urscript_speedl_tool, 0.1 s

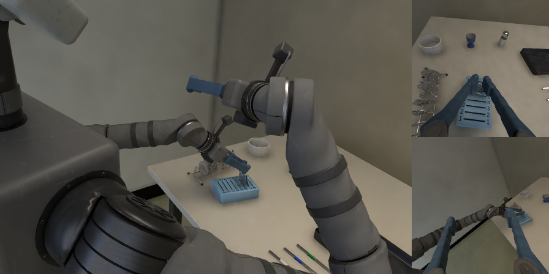R 53 268 708, -31 29 90, 92 34 21, 124. L 164 627 1013, 75 61 26, 33 1 -94, 10. Camera 732, 3 46 89, 100 -7 0

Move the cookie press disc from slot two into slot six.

speedl(in_tool([0.000, 0.000, 0.000, 0.00, 0.00, 0.00]), a=5) # right
rq_move(0) # right
speedl(in_tool([-0.048, 0.000, 0.037, 0.00, 0.00, 0.00]), a=5) # left
rq_move(255) # left
